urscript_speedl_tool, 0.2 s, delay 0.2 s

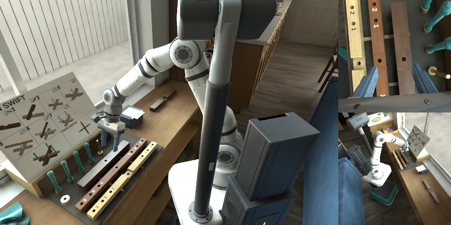R -266 642 673, -17 93 -31, -87 1 50, 58. Base. Camera 773, 0 57 82, 100 1 0

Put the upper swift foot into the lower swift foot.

speedl(in_tool([0.014, 0.012, 0.016, 0.00, 0.02, 0.00]), a=5)
rq_move(120)
set_base([0.000, 0.000, 0.00])
